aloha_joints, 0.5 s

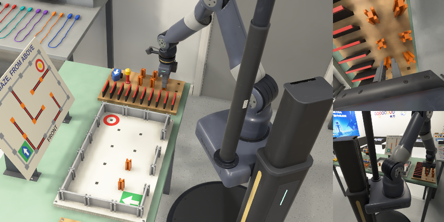R joints -28 43 96 0 41 -30, 435 198 35, 0 0 -100, 85 -53 0, 17. Torso joints 507. Base. Camera -840 743 1168, 67 -30 -68, -35 -94 7
[-0.487, 0.751, 1.679, -0.002, 0.713, -0.519, 0.16, 0.507, 0.000, 0.000, 0.000]

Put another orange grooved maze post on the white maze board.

[-0.531, 0.612, 1.685, -0.001, 0.845, -0.475, 0.00, 0.507, 0.000, 0.000, 0.000]
